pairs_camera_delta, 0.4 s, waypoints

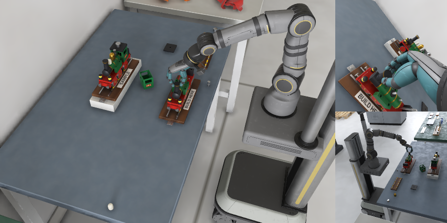R 36 -110 1329, 2 69 73, -98 -11 14, 17, tips 13 23 104, 20 52 106, 5 52 105. Base. Camera 1061, -1 -68 -74

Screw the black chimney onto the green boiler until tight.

position x=-2 y=-1 z=+0 rotation rx=+1.3 ry=+34.9 rz=+38.3 grip=-15 thumb thumb_x=+2 thumb_y=+12 thumb_z=-3 index index_x=-1 index_y=-8 index_z=-3 middle middle_x=+0 middle_y=-7 middle_z=-2 | base forward=+0 left=+0 turn_left=+0.0
